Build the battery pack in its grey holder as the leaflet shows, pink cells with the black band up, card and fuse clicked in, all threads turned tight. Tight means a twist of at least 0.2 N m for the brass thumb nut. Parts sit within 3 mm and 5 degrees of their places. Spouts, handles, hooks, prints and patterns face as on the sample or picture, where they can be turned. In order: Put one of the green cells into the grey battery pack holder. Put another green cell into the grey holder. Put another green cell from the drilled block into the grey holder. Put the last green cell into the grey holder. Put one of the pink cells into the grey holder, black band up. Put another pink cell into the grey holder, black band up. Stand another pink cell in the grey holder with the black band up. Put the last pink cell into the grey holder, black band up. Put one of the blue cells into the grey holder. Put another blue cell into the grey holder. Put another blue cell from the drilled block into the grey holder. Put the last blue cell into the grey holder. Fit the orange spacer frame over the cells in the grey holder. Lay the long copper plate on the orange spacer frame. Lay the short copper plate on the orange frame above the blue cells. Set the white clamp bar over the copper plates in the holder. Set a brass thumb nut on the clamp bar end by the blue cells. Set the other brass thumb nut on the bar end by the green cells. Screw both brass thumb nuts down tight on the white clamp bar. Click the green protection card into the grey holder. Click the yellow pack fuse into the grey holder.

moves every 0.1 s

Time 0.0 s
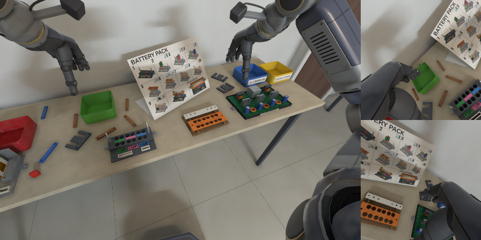C547 R544562367500600500482500598096t515488623i521606624m504606625r487607622l472604602e602556304 L432556342500600500518500402096t515512623i521394624m504394625r487393622l472396602e392561287 E489547

R500499499 L500499499
E509499
E531495
L500500498 E563491
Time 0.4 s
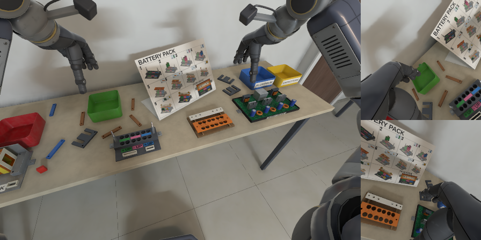C546 R554563363500600500489500599096t515488623i521606624m504606625r487607622l472604602e607556296 L440556346500600500511500401096t515512623i521394624m504394625r487393622l472396602e397561294 E493547

E596486
E622482
E638479
E641479
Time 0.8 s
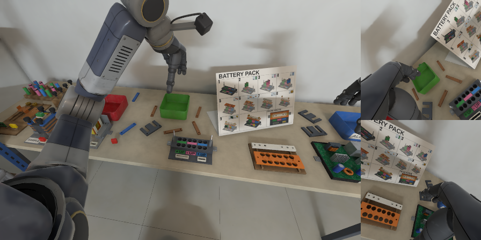C543 R606564326500600500533500594096t515488623i521606624m504606625r487607622l472604602e624557242 L496558359500600500467500406096t515512623i521394624m504394625r487393622l472396602e434563331 E519543

E632481
E610484
E578489
hold
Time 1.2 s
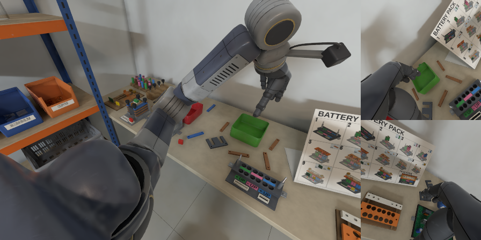C538 R640565256500600500577500564096t515488623i521606624m504606625r487607622l472604602e613559175 L563559341500600500423500436096t515512623i521394624m504394625r487393622l472396602e495564349 E550538

hold
hold
hold
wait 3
E495504
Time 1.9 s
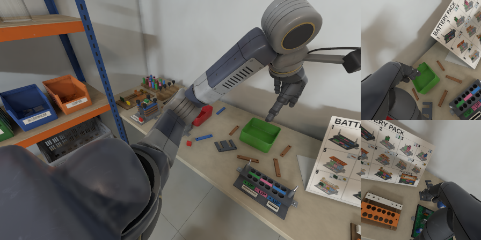C538 R641566250500600500579500561096t515488623i521606624m504606625r487607622l472604602e610559170 L567559338500600500421500439096t515512623i521394624m504394625r487393622l472396602e499564349 E552538

E474521
E442548
E411574
E392590
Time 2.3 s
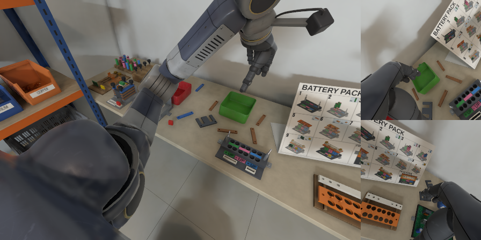C545 R636563272500600500569500572096t515488623i521606624m504606625r487607622l472604602e618557189 L550557348500600500431500428096t515512623i521394624m504394625r487393622l472396602e482562349 E544545

E391590
E410574
E444547
hold
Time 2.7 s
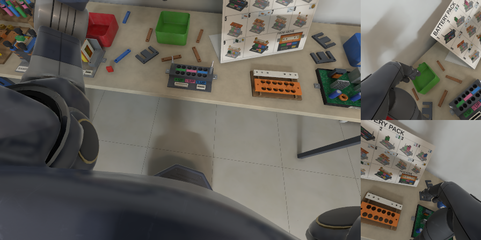C567 R603557336500600500530500596096t515488623i521606624m504606625r487607622l472604602e624550253 L492551366500600500470500404096t515512623i521394624m504394625r487393622l472396602e431555335 E517567

hold
hold
hold
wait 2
L499499499
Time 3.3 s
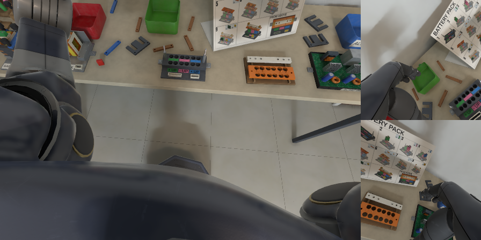C568 R599556340500600500526500596096t515488623i521606624m504606625r487607622l472604602e623550258 L487550366500600500474500404096t515512623i521394624m504394625r487393622l472396602e427555333 E515569

R499495499e500496501 L499495499e501497501
R499488499e500489501 L499488499e500489500
R499481498e500482501 L499481499e500481500
R499476498e500477501 L499476498e500477500
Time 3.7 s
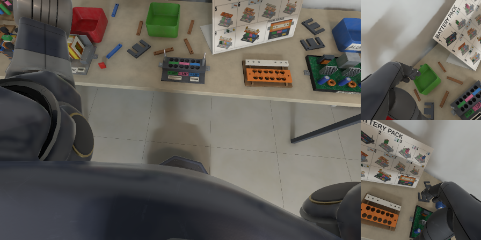C568 R599556340500600500526500596096t515488623i521606624m504606625r487607622l472604602e623551258 L487550366500600500474500404096t515512623i521394624m504394625r487393622l472396602e427556333 E515569

R499472498e499475502 L499472498e501474500
R499473499e499476503 L499474499e502476501
R499477500e499478503 L500478499e501479501
R499479500e500480501 L500480499e500480500
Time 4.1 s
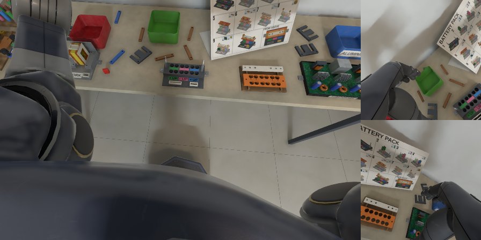C568 R599554340500600500526500596096t515488623i521606624m504606625r487607622l472604602e623550258 L488548366500600500474500404096t515512623i521394624m504394625r487393622l472396602e428555334 E515569

R499480499e500480501 L499479499e500480500
R499479498e500480500 L499479499e500480500
R500482498e500482500 L499482499e500483500
R500488499e500487500 L499489499e499488499
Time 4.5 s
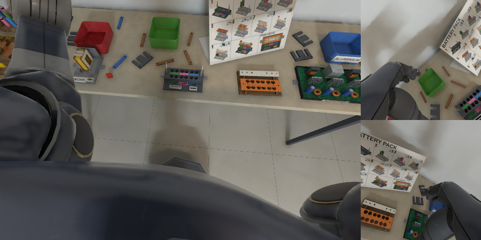C568 R599555340500600500526500596096t515488623i521606624m504606625r487607622l472604602e623549258 L487549366500600500474500404096t515512623i521394624m504394625r487393622l472396602e428554334 E515569

hold
R499500499 L499500499
hold
hold
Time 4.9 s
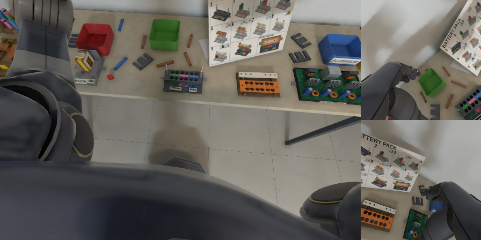C568 R599557340500600500526500596096t515488623i521606624m504606625r487607622l472604602e623551258 L487551366500600500474500404096t515512623i521394624m504394625r487393622l472396602e427556333 E515569

hold
B500501499
B501506497
B503515494
B504524490
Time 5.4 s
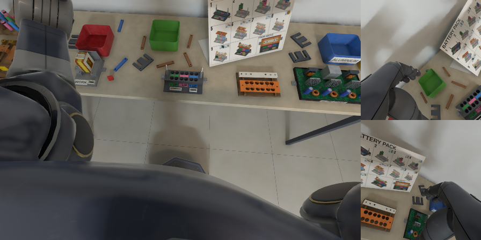C568 R599557340499600500526500596096t515488623i521606624m504606625r487607622l472604602e622551259 L487550366499600500474500404096t515512623i521394624m504394625r487393622l472396602e426556334 E515569

B506532486
B507539483
B509546480
B510552477
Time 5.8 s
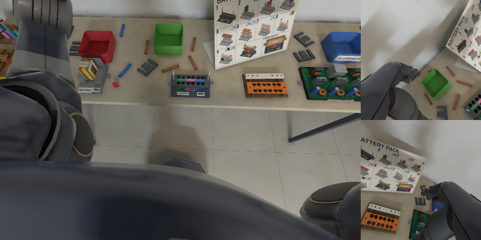C568 R599557340500600500526500596096t515488623i521606624m504606625r487607622l472604602e620550258 L487551366500600500474500404096t515512623i521394624m504394625r487393622l472396602e425556335 E515569

B511557474
B511561473
B512563472
B513565471
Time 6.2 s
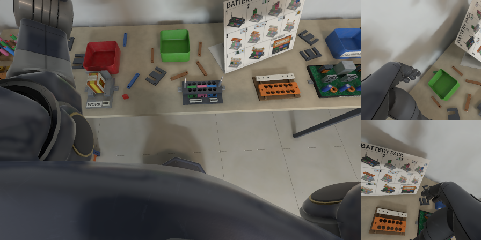C568 R599557340500600500526500596096t515488623i521606624m504606625r487607622l472604602e623551258 L487551366500600500474500404096t515512623i521394624m504394625r487393622l472396602e427556334 E515569

B513566470
B513566470
B513564471
B512562473
